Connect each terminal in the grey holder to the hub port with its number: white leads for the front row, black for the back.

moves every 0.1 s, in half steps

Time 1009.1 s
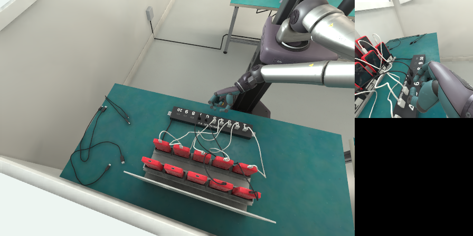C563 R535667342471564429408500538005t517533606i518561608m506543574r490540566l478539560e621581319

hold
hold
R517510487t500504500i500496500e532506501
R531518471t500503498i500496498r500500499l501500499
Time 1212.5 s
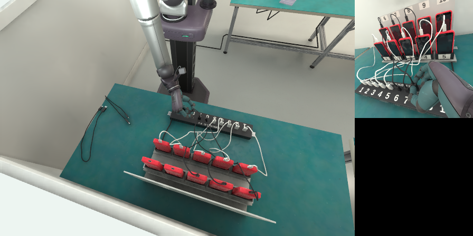C563 R508669342575562476468502405000t518536607i519554608m506545563r490543557l478542551e465552393

R497538498
R497534498
hold
R499510502498502499500
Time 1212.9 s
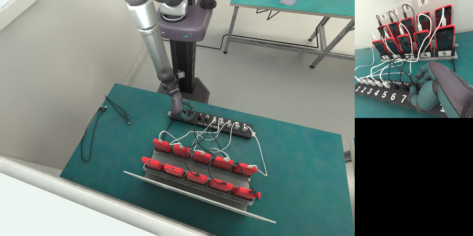C563 R508674342575561475468501405000t518536607i519554608m506545563r490543557l478542551e463559390

hold
hold
hold
hold
R500502503
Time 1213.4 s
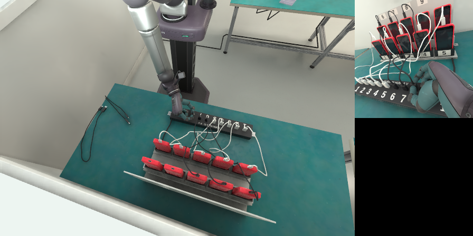C563 R508674341575560474467501406000t518536607i519554608m506545563r490543557l478542551e463559389

R500504503
R500506500497498500500
hold
R499504502
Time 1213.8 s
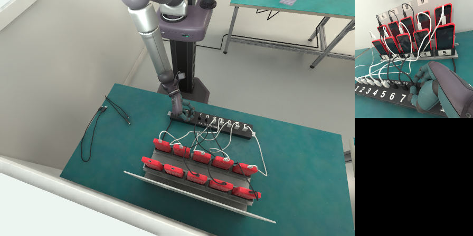C563 R508675341576560474468500405000t518536606i519554608m506545563r490543557l478542551e463561389

R500504503500500500500
R499506504
R500506503
hold
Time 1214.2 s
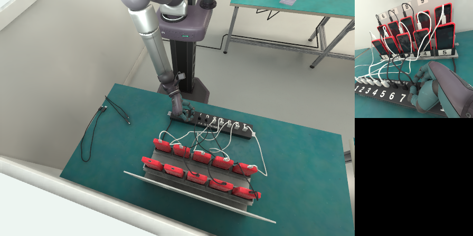C563 R508676341576560474468500405000t518536606i519554608m506545563r490543557l478542551e463561388

hold
Rt502520487r499501499
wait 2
R499500504
hold
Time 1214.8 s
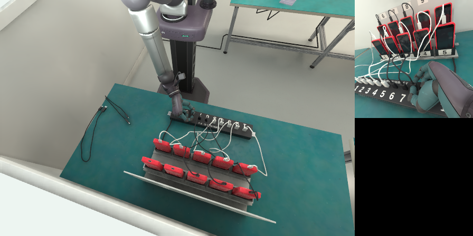C563 R508676341575560474468500405000t518536606i519554608m506545563r489543556l478542551e463561388

R498498506
hold
R498500506
hold
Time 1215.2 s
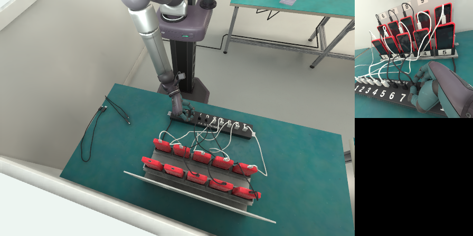C563 R508676341575560474468500405000t518536606i519554608m506545563r489543556l478542551e463561388

R499502504
hold
hold
R500504503502494504500
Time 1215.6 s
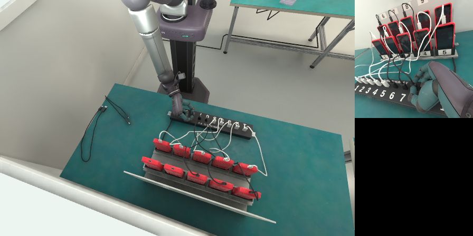C563 R508676341576560474468500405000t518536606i519554608m506545563r489543556l478542551e463561388

R500504503502486507500
R500504503500484507500
R499506504496486505500
R498506506496494499500
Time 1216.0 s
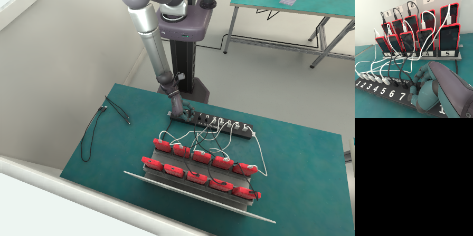C563 R508676341575562479475498403000t518536606i519554608m506545563r489543556l478542551e463560389

R498506506494502495500
R497508508496510492500
R498508506499516492500
R496508505502520491500
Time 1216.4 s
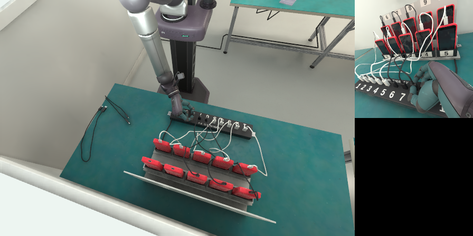C563 R508676342576559474470497405000t518536606i519554608m506545563r489543556l478542551e462563388

R496506505506522492500
R498506503509520494500
R499506504510514497500
R500506503510506500500
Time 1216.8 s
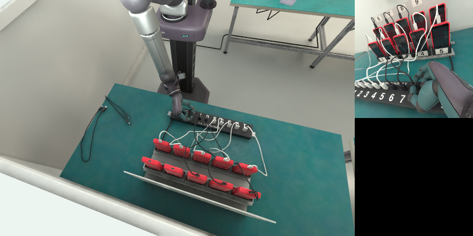C563 R508676341575558469461501408000t518536606i519554608m506545563r489543556l478542551e463563388

R500506503508500503500
R500506503502492504500
R501504506496486505500
hold
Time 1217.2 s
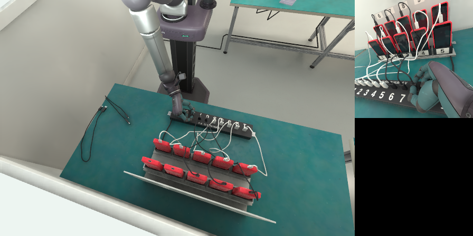C563 R508676341575560473465501406000t518536606i519554608m506545563r489543556l478542551e464561388

R499504504496490502500
hold
R499504504500498500500
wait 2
R500504503505498504500
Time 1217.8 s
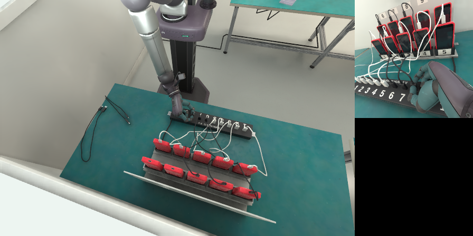C563 R508676341575560474468500405000t518536606i519554608m506545563r489543556l478542551e463562388

R500506503508496506500
R500506503505492506500e498496503
R501506506500492503500t501519488
R500508507496496499500
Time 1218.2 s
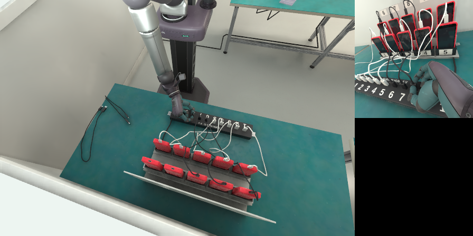C563 R508677341574563477470501405000t518536606i519554608m506545563r489543556l478542551e463560389

R498508506494502495500
R498508506496510492500
R497510508500516490500
R496510505503520490500
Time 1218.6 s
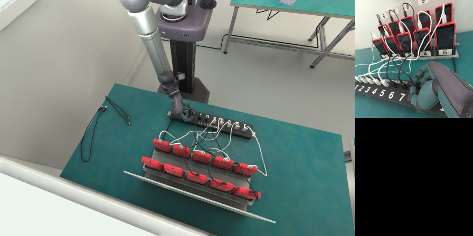C563 R508677341576560473467499405000t518536606i519554608m506545563r489543556l478542551e462563388

R498510506507522490500
R498510506510520493500
R499510504511516496500
R499508504511508498500
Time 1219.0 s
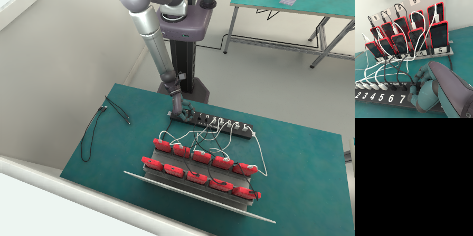C563 R508676341574559468459503409000t518536606i519554608m506545563r490543556l478542551e463562388

R500508503509502502500
R501508506503492502500
R501508506496486502500
hold
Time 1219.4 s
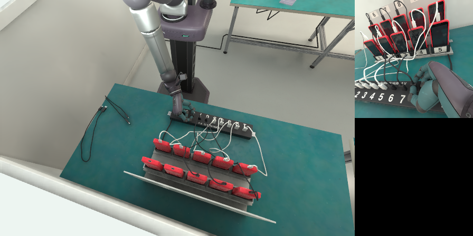C563 R508677341574561471460504408000t518536606i519554608m506545563r489543556l478542551e464561388

hold
hold
hold
hold
R502510504502492504500
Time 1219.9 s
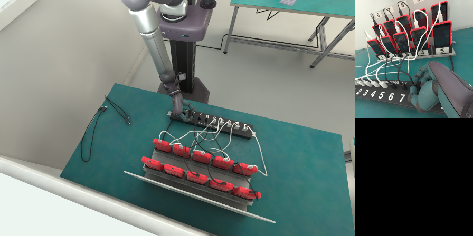C563 R508677341574561472463502407000t518536606i519554608m506545563r489543556l478542551e463561388

R502510504501486508500
R502512504497484508500
R501512506494486505500
R498512509491492498500
